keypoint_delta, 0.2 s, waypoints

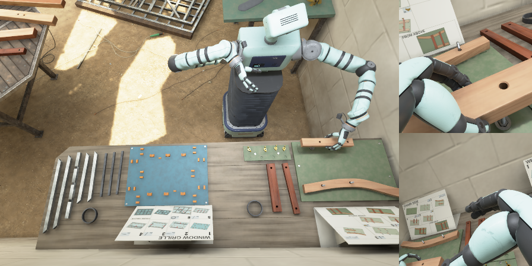R 223 865 583, 91 35 -22, -24 1 -97, 81, tips 13 -10 103, 18 89 104, 3 90 105. L 641 1180 378, -55 84 -2, -2 1 100, 39, tips 12 -10 105, 20 -62 105, 6 -62 105. Base. Camera 2136, -5 93 36, 100 5 0

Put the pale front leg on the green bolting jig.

R500500500 L498503500503502484503503514t502478496i499510498m499511496 B500500500
